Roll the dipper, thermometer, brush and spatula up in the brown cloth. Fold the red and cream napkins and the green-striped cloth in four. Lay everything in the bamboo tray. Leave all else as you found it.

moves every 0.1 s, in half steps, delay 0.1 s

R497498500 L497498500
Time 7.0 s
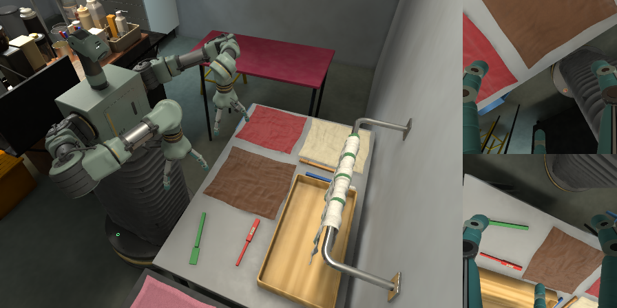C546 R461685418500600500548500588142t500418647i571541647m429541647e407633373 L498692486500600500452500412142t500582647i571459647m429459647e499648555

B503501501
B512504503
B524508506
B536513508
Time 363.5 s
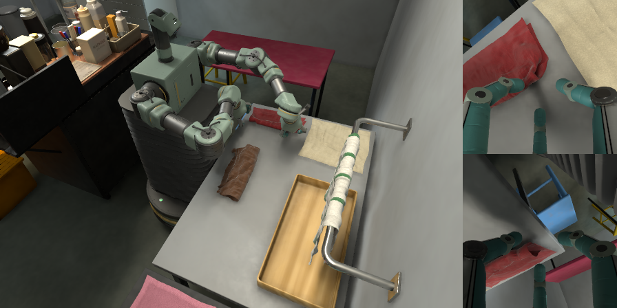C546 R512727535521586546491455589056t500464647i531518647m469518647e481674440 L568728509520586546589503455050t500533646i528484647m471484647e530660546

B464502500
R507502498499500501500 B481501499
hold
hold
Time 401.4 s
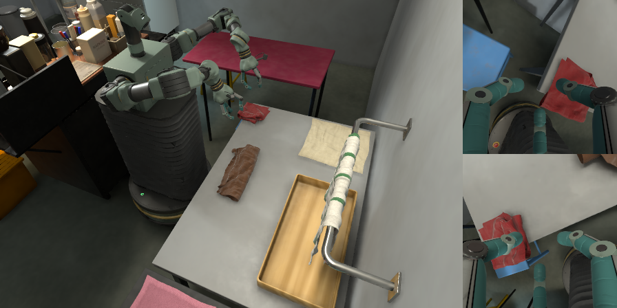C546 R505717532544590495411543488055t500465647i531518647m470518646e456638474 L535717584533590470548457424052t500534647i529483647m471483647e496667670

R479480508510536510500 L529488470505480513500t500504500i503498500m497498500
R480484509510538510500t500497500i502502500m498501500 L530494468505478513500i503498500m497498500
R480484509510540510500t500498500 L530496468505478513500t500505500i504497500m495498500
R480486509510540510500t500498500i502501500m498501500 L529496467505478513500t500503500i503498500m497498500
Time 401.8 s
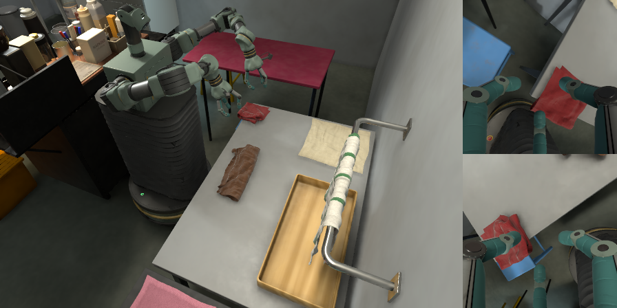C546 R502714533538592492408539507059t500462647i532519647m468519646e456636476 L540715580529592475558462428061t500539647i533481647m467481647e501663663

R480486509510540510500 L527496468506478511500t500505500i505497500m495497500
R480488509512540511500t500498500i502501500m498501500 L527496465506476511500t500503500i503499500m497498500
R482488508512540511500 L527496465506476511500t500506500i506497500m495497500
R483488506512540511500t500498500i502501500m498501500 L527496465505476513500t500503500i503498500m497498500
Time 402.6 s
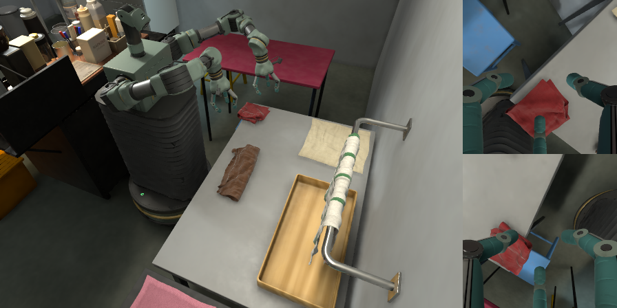C546 R497711535523597489418525551067t500458647i536521647m464521646e457637479 L549715570521597487579475444082t500549647i542476647m458476647e511659644

R486494503512540511500i502501500 L523496461505478513500t500507500i506497500m494497500
R489494503512540511500t500497500i503501500m498501500 L523496461506476511500t500503500i504498500m496498500
R489494503512540511500t500498500i502501500m498501500 L520496461506476511500t500507500i506496500m494497500
R490494502510540510500t500498500i502501500m498501500 L519496460506476511500t500504500i504498500
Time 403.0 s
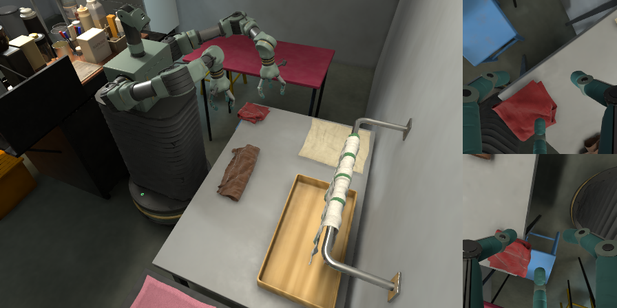C546 R495710536515598491430517569071t500456646i538522647m463522646e458638479 L553715564515599492587483454093t500555647i547473647m453473647e514658634

R490496502510540510500m498501500 L519496460505478513500t500507500i506496500m494496500
R492496500510540510500t500498500i502501500m498501500 L519496460505478513500t500503500i503498500m497498500
R492496500510540510500i502501500 L519496457505478513500t500506500i506497500m494497500
R493496499510540510500t500498500i502502500m498501500 L516496457505478513500t500503500i503499500m497499500
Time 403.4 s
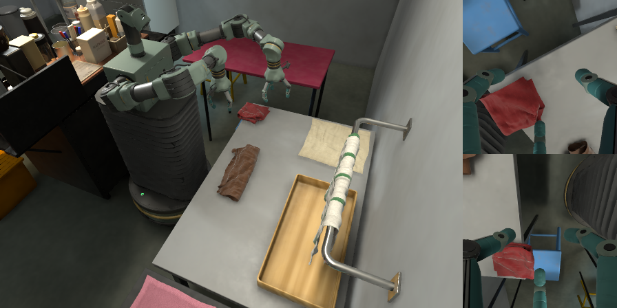C546 R494710537508600494446509584075t500454646i539522646m461523646e459640478 L557715558508600496593491465106t500561647i553469647m447470647e516657623

R494496497510536510500 L515496461506480511500t500505500i505497500m495497500
R496498499509532508500i501501500 L510496466504482510500i502498499m498498499
R497498500507524507500t500499500 L508496474504486507500t500504499i503498499m497498499
R497498500504518504500 L505496480502490504500t500502500
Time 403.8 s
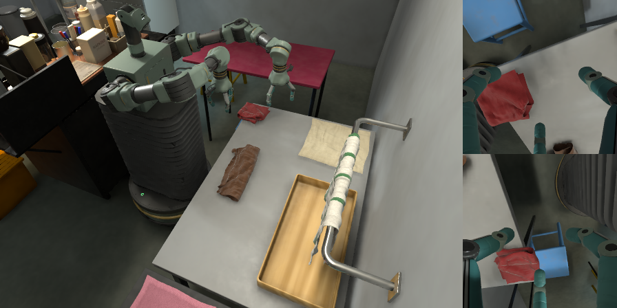C546 R493710536502600498464502593078t500453646i541524646m459523646e459642476 L559715552502600499597498475116t500566647i557467647m443467647e517656611

L501498487i502499500m498499500
R496496499501506501500 L498498493
hold
hold
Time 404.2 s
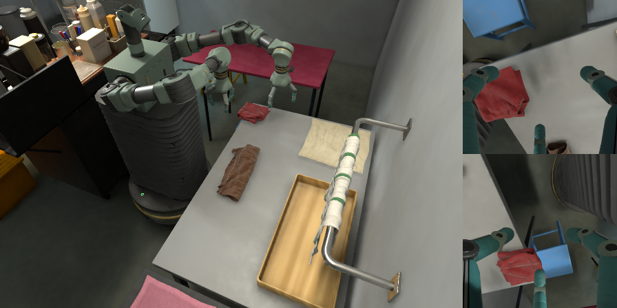C546 R493710537500600500470500595079t500452646i541524646m459523646e459643476 L560715550500600500598500478120t500568647i559466647m441466647e516657606

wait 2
B505502496
B515505490
B526509483
R507502498500500500500 B536511477
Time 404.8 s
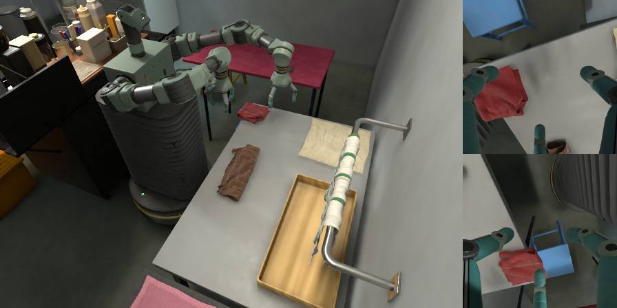C546 R494709536500600500471500596079t500452646i541524646m459523646e460644475 L561714548501600500597499477120t500568647i559466647m441466647e519657605

B544514471
B550515467
B552516465
B552516466
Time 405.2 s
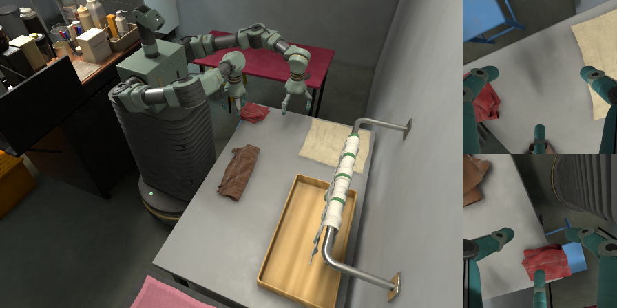C546 R510710526500600500478500598079t500452646i541524646m459523646e470644468 L577715533500600500595500470120t500568647i559466647m441466647e539657592

B549515468
B544514471
B536511476
B527509482
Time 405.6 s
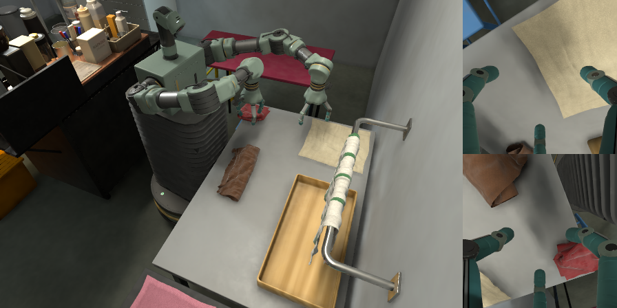C546 R526710513500600500487500599079t500452646i541524646m459523646e482643458 L594715514500600500592500461120t500568647i559466647m441466647e561657577

B515505490
hold
hold
hold
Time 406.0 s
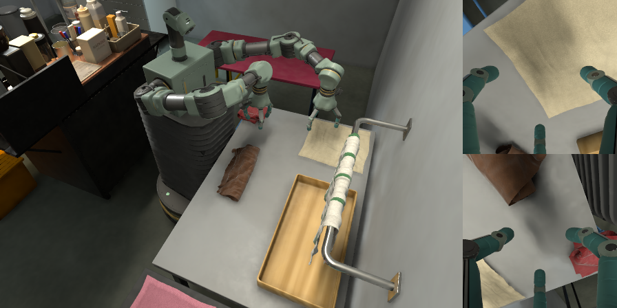C546 R532710507500600500490500600079t500452646i541524646m459523646e486643454 L600715506500600500591500458120t500568647i559466647m441466647e569656571

hold
hold
hold
hold
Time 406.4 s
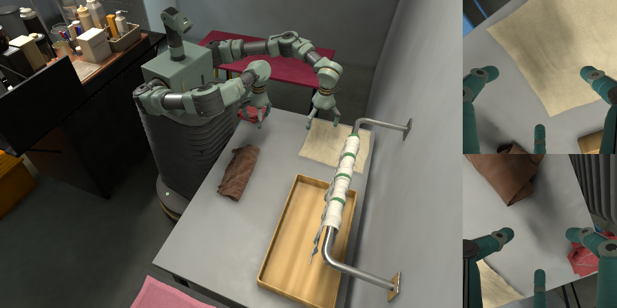C546 R531710507500600500490500600079t500452646i541524646m459523646e485643455 L600715506500600500591500458120t500568647i559466647m441466647e569657570

hold
L497504497
L500516494
L503534489
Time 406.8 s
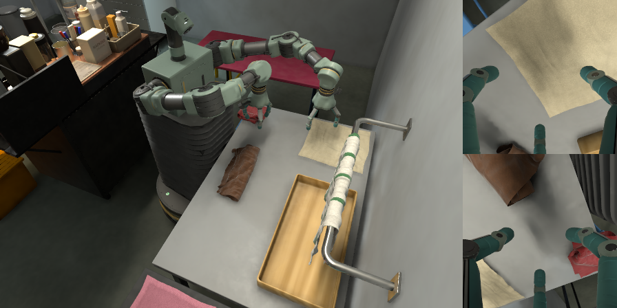C546 R531710507500600500490500600079t500452646i541524646m459523646e486643455 L600715506500600500591499458120t500568647i559466647m441466647e569657570

L505546486
L505560486
L505570489
R497498500 L501572493
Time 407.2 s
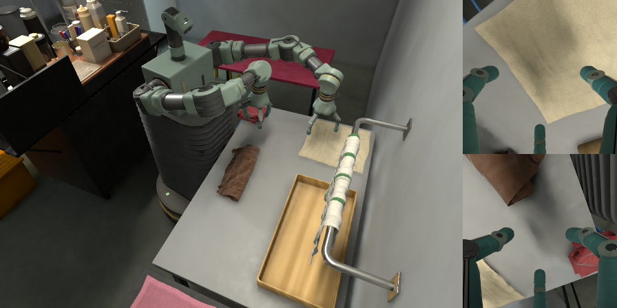C546 R532710507500600500490500600079t500452646i541524646m459523646e486643455 L601722504500600500591500458120t500568647i559466647m441466647e569661568

L500566497
L499552499
L497538500
hold
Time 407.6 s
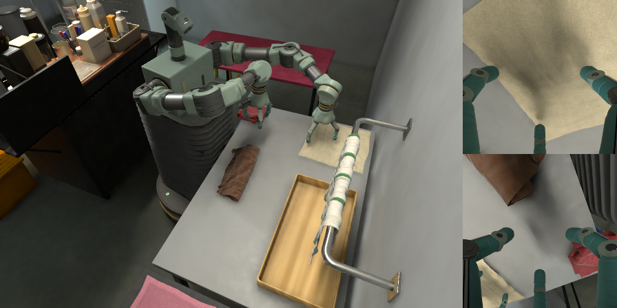C546 R532710507500600500490500600079t500452646i541524646m459523646e486643455 L601733503500600500591500458120t500568647i559466647m441466647e570668567

L496508502
hold
hold
hold
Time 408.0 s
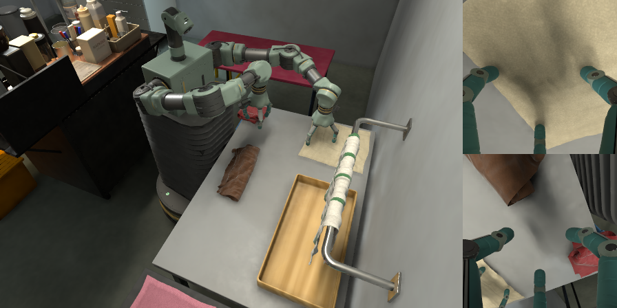C546 R532710507500600500490500600079t500452646i541524646m459523646e486643455 L601736503500600500591500458120t500568647i559466647m441466647e570670567

hold
L497500500
L497502500
hold
L497502500
L497502500
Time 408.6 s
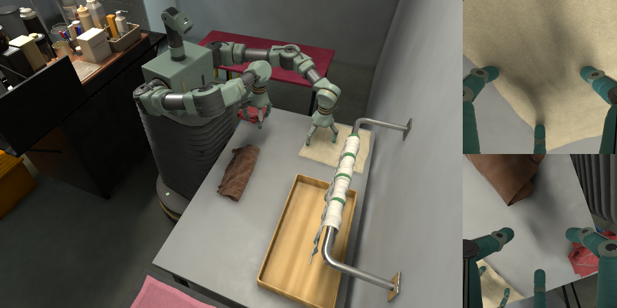C546 R532710507500600500490500600079t500452646i541524646m459523646e486643455 L601737503500600500591500458120t500568647i559466647m441466647e570670567

hold
L497502500
L497502500
hold
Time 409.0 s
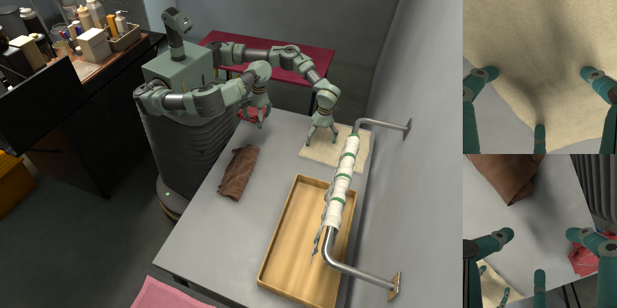C546 R532710507500600500490500600079t500452646i541524646m459523646e486643455 L601737503500600500591500458120t500568647i559466647m441466647e570671567

hold
L496500502
L492502503
L485502505
L478502509
L469502512i499500500
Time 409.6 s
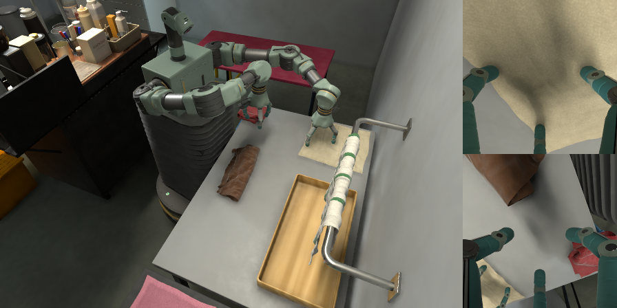C546 R532710507500600500490500600079t500452646i541524646m459523646e486643455 L601737503500600500591500458120t500568647i559466647m441466647e570671567

L461502515
L454504517
L451504520
L450504521
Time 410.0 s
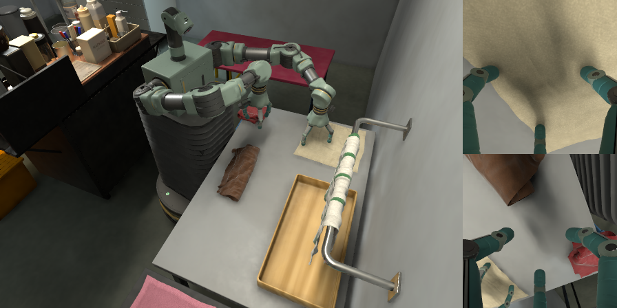C546 R532710507500600500490500600079t500452646i541524646m459523646e486644455 L596737505500600500591500458120t500568647i559466646m441466647e571670571

L447504521m501499500
L447504521
L447504521i499499501
L447504521
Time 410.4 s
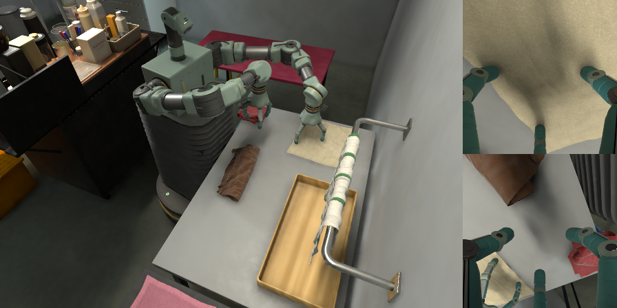C546 R532710507500600500490500600079t500452646i541524646m459523646e486644455 L588738508500600500591500458120t500568647i559467646m441466646e572670577

L447502521
L447502521500500500500
L447504521
L447502521
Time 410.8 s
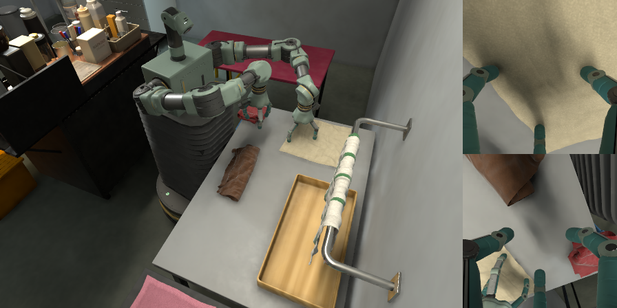C546 R532710507500600500490500600079t500452646i541524646m459523646e486644455 L581737511500600500591500458120t500568647i560466647m441466646e573669581

L447502521
L447502521i498499501
L448502520
L448502520i497499500m500500501
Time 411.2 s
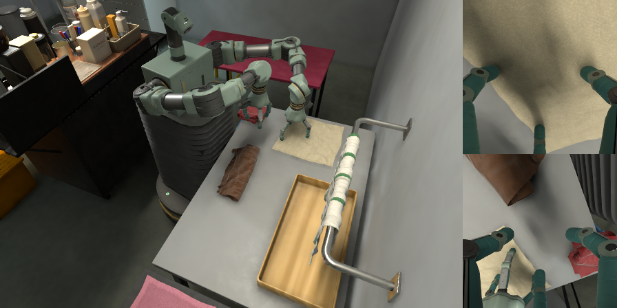C546 R532710507500600500490500600079t500452646i541524646m459523646e486644455 L573737514500600500591500458120t500568647i560466647m441466646e573669584

L452502518i497499500
L457504517
L466502512
L473504511
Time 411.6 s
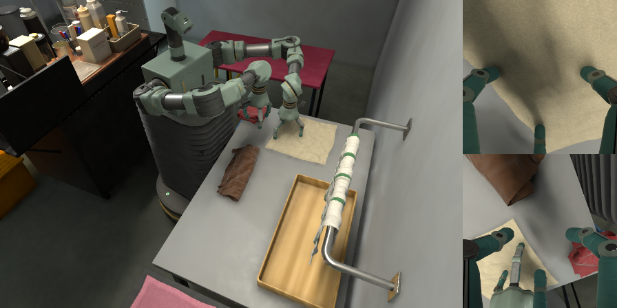C546 R532710507500600500490500600079t500452646i541524646m459523646e486644455 L566737517500600500591500458120t500568647i558466647m440466647e574670586

Lm502501500
hold
Li499500500
Lm502500500
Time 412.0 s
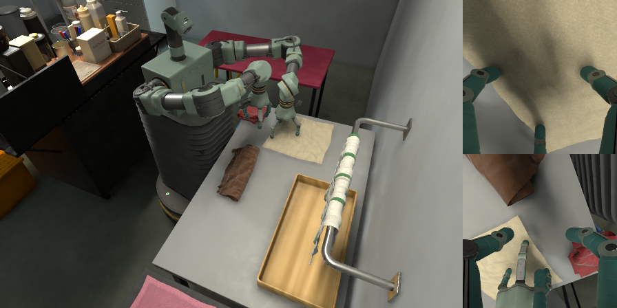C546 R532710507500600500490500600079t500452646i541524646m459523646e486644455 L563737518500600500591500458120t500568647i558466647m440466647e574670587

hold
Li500499500
R499500501 L499498501t500499499i499501500
R500504503 L500490500m502500500
R504508507 L504476498t500498500i497502501m504502501
R509512511 L511460494t500494501i491506501m509505501
R515516517 L518452490t500489501i486508501m514508501
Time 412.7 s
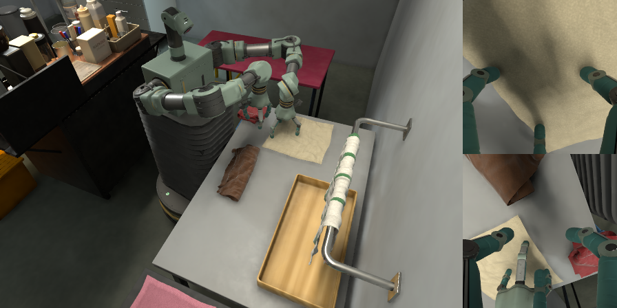C546 R532711508500600500490500600079t500452646i541524646m459523646e486644455 L563737518500600500591500458117t500567646i557466646m442466647e574669587

R519520521 L528456485500500497500t500489501i486509501m514508501
R525522523 L541462481498500496500t500500499i502499499m499500499
R528522526 L555468475497500492500t500505499i506497499
R528522526 L564474470497500492500t500502499i506496499m494497499
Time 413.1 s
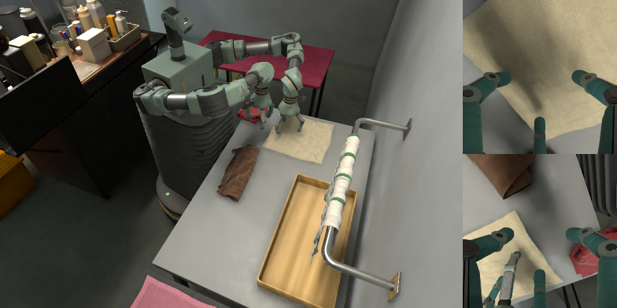C546 R535714511500600500490500600079t500452646i541524646m459523646e489646458 L567730516501600500591499458091t500557647i545474648m455474648e573665586

R526524528 L573476464496500490500
R526524528 L578482461496500490500t500496500i498501500m502501500
R528524529 L581484461496500490500t500493500i492505500m508504500
R528524529 L581488461496500490500t500496500i499501500m501501500
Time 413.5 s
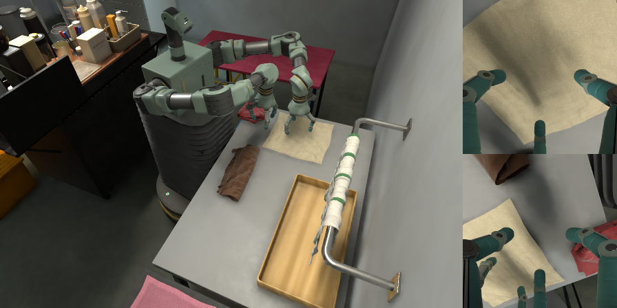C546 R540718515500600500490500600079t500452646i541524646m459523646e494649463 L579727511505600498591494458101t500559646i551471647m449471647e572663583

R529526530 L581492461496500490500t500494500i495503500m505503500
R528526529 L581496461496500490500t500500501i499501500m501501500
R528528526 L585500460496500490500t500499500i498501500
R522530523 L587504458496500490500t500499500i498501500m502501500
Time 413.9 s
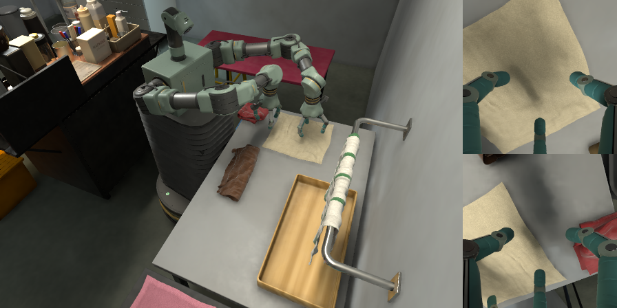C546 R545722520500600500490500600079t500452646i541524646m459523646e498653469 L592726505510599495590489458089t500553646i546474647m454474647e571663576

R516532518 L585506457495500487500t500501500
R509534514 L575510461495500487500t500496500i493504500m507504500
R503536508 L563514469495500487500i497501500m503501500
R499538507 L545522479496500490500t500497500i497502500m503502500
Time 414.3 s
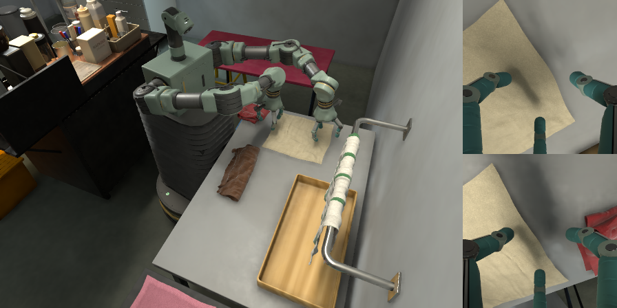C546 R548728523500600500490500600079t500452646i541524646m459523646e501657473 L607727498515599493590483459086t500553647i543475647m456475647e569665567

R499536504 L528530485t500492499i492505499m508505499
R497532503 L513536493t500498500i501500500m499500500
R499526501 L504536496i502499500m498499500
R497516500 L500528500
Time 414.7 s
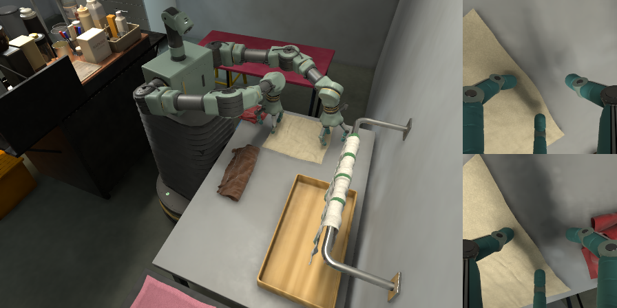C546 R549734524500600500490500600079t500452646i541524646m459523646e502661474 L613732495519598491589479459072t500546646i537479646m463479646e568669562

R497508500
hold
hold
hold
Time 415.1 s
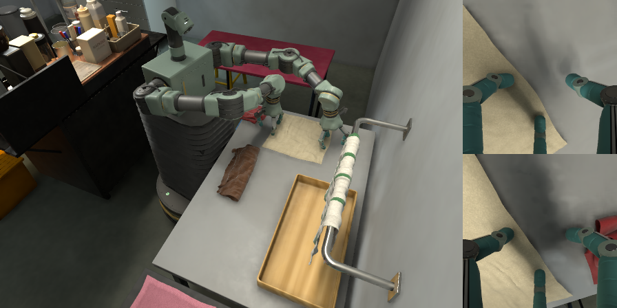C546 R549736524500600500490500600079t500452646i541524646m459523646e502662474 L614736495519598491589479459079t500548647i541476647m458476647e568672562

L497498500
R499500499 L497502500
R497504500 L499504499
R497506500 L497506500
R497506500 L497506500
R497506500
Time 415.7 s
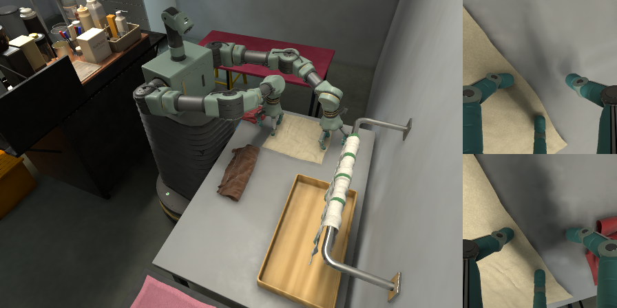C546 R549737524500600500490500600079t500452646i541524646m459523646e502663474 L614736494519598491589479459080t500548647i542476646m459476647e568672562

R499506499
R499508499
R499506499m499501501
R499504499
Rm499501501
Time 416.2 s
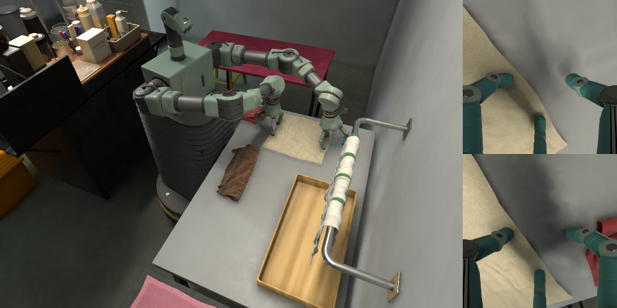C546 R549737524500600500490500600079t500452646i541524646m459523646e502663473 L614736494519598491589479459079t500548647i542476646m459477646e568672561

Ri500500501 Li500499501m499499501
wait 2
Rt500505500i496498500m504498500 Lt500495500i495502500m504502500
R497504500
Rt500505500 Lt500495500m505502500
Rt500505500i496498500m504498500 Lt500495500i495502500m505502500
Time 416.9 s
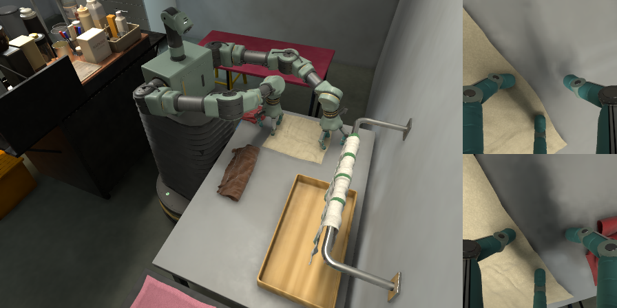C546 R549737524500600500490500600074t500455646i540523646m461522646e502664473 L614736494519598491589479459074t500544647i539478646m460477646e568672561

Rt500505500i496498500m504498500 Lt500495500i496502500
Rt500505500m504498500 Lt500495500i496502500m504502500
Rt500505500i496497500m504498500 Lt500495500i496502500m504503500
Rt500505500i496497500m504498500 Lt500495500i496502500
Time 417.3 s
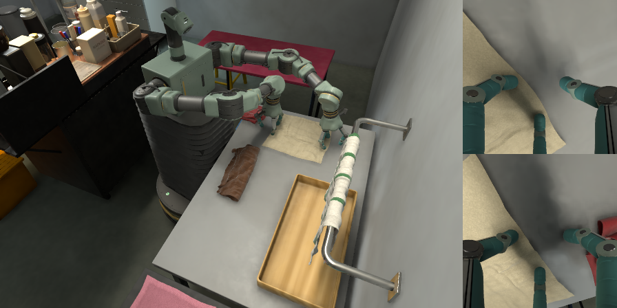C546 R549737524500600500490500600068t500459647i538522646m464521646e502663474 L614736494519598491589479459066t500538647i536480646m462478646e568672561

Rt500505500 Lt500495500i496502500m504503500
Rt500505500i496498500m504498500 Lt500495500i496502500m504503500
Rt500505500i496498500 Lt500495500i496502500
Rt500505500i496498500m504498500 Lt500495500i496502500m504502500
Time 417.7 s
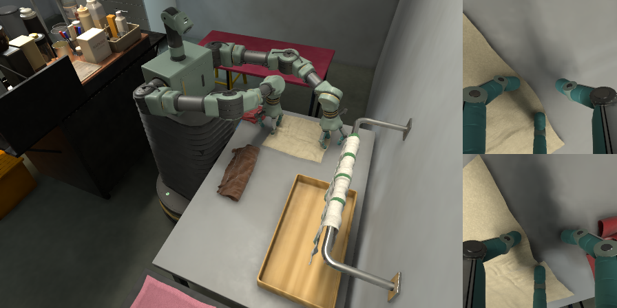C546 R549737524501600500490500600061t500463647i535520646m466519646e502663474 L614736494519598491589479459058t500532647i533481646m465480646e568672561

Rt500505500i496498500 Lt500495500i496502500m504502500
Rt500505500i496498500m504498500 Lt500495500i496502500
Rt500506499i496498500 Lt500495500i496503500m504503500
Ri496498500m504498500 Lt500495500
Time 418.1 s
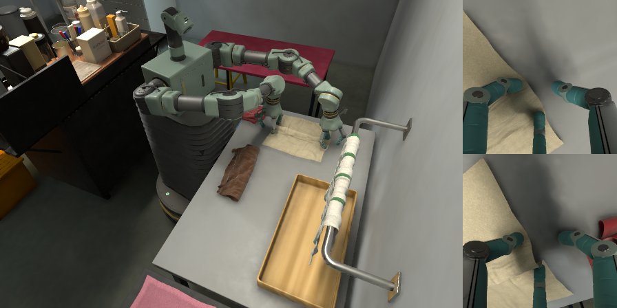C546 R549737524501600499490501600054t500467647i531518646m470517646e502663474 L613736494519598491589479459050t500526647i529482646m468480646e568672561

Rt500506499i496498500 Lt500495500i497503500
Rt500504500i496498500m504498500 Lt500495500i496502500m503503500
Rt500504501 Lt500495500i496502500m503503500
R496502499t500504501i496498501m504499501 Lt500495500i496502500m503502500
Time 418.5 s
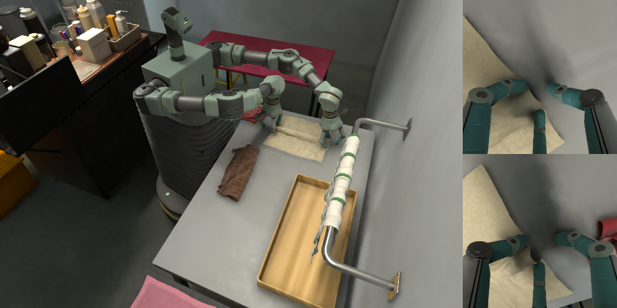C546 R549737524500600500490500600045t500472646i528516646m473515646e502663474 L614737494519598491589479459040t500520647i526485646m470482646e568673561

Rt500504500i496498500 Lt500495500i496502500m503502500
Rt500505500i496498500m504499500 Lt500495500i496502500m503502500
R496504502t500506500i495497500m505498500 Lt500495500i496503500
Lt500495500i496503500m503503501
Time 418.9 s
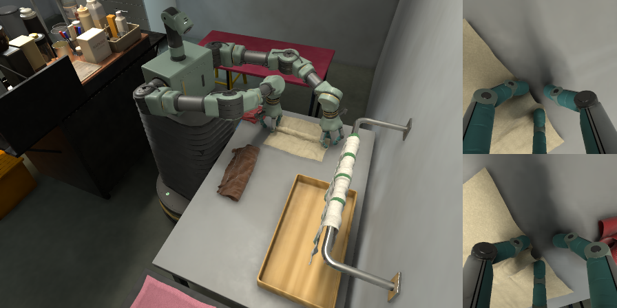C546 R549737524501600500490500600037t500477647i524514647m476514646e502663474 L614737494519598491589479459031t500514647i522487646m473483646e568673561

Rt500505500i496497500m504498500 Lt500495500i496503500
Rt500506500i496497500m504498500 Lt500495500i496502500m503503501
Rt500501500i496497500m504498500 Lt500495500i496502500m504504500
Rt500499500i495498500m504498500 Lt500495500i496502500m504504500
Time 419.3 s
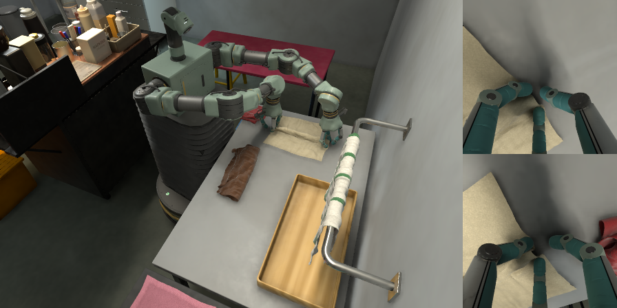C546 R549737524501600499490501600027t500482647i520511647m480511647e502663474 L613736494519598491589479459023t500508647i517490646m475484647e568673561

R494506503i495498500m505498500 Lt500495500i496503500m504504500
Ri495498500m504498500 Lt500495500i496503500m504505500
R494504500i496497500m504498500 Lt500496500i496503500
Ri496497500m504498500 Li496502500m504505500
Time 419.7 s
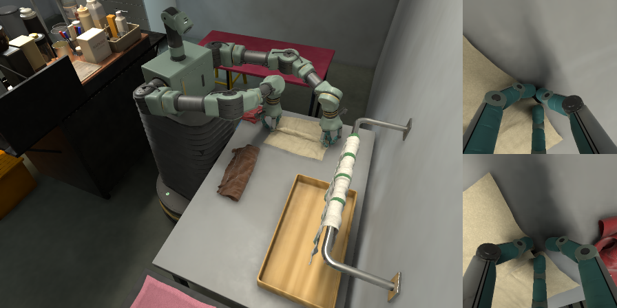C546 R549737524501600499490501600020t500480647i514509647m484508646e502663474 L613736494519598491589479459013t500502647i513493647m479485647e568673562

Ri496497500m504498500 Li495502500m504505500
Ri495497500m504498500 Li495503499
Ri495498500m504498500 L501502501i494503499m503505500
Ri495498500m504498500 L500504500i494504499m504505500
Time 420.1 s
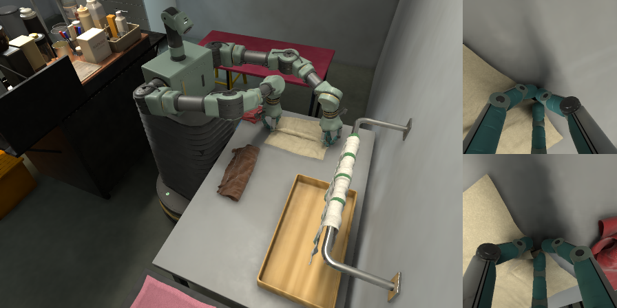C546 R549737524501600500490500600013t500480647i510505647m489506646e502663474 L613737494519598491589479459007t500501647i511494648m483488647e568673561

Ri495498500m504498500 Li494504499
Ri496497500m504498500 Li493504499m504503500
Ri496497500m504498500 Li493504499m505503500
Ri495497500m504498500 Li492504498m505503500
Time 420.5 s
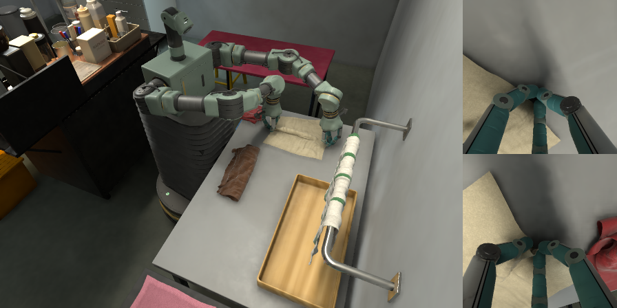C546 R549737524500600500490500600007t500480647i505503647m492503646e502663474 L614737494519598491589479459003t500503648i509495649m487492647e568673561

Rm505498500 Li491504498m505503500
Rm506498500 Lt500501498i495502497m505503499
Rm505499500 Lt500500498i495502497m506503499
Rt500505498i492496495m507498496 Lt500500498i496501497m506504499
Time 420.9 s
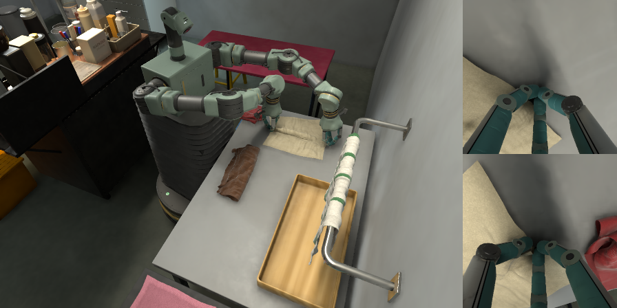C546 R549737525500600500490500600005t500480647i504502648m493501648e502663474 L614736494519598491589479459000t500505648i508497649m491495647e568673561

R497504497t500508497i488495493m510497494 Lt500496497i492502496m504502497
Li492502496m504502497
hold
R497504497i489496494
L497504500
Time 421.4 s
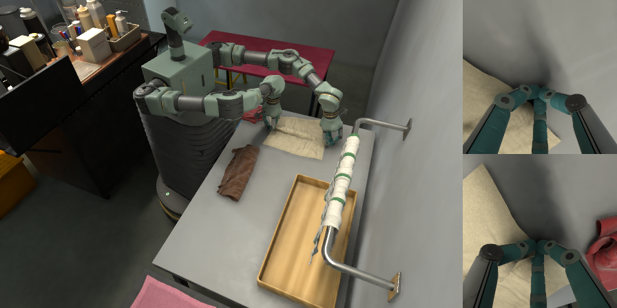C546 R549737525500600500490500600001t500486645i504500648m493500647e502663474 L614737494519598491589479459000t500506647i508497648m492496647e568673561

hold
Lt500497498
R498504496 L496504502i493501497
L494506500
R501504496 Lt500497498
L493506502
R501506496 Li494500498
L493506502t500497498i494500498
